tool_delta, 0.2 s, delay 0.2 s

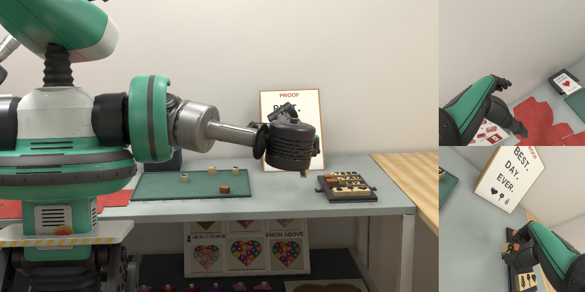R 225 480 1600, 22 97 6, 40 -15 90, 11, tips 15 28 124, 15 64 125, 6 44 63, -10 42 56, -22 41 51. L -406 150 1785, 0 100 0, -1 0 -100, 96, tips 15 12 123, 21 -106 124, 4 -106 125, -13 -107 122, -28 -104 102. Base. Camera 551, -1 25 97, 100 4 0

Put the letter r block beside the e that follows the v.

R417517519485505464489t501511497i502490497m500500500r500499500l501499501 L500500500 B500500500
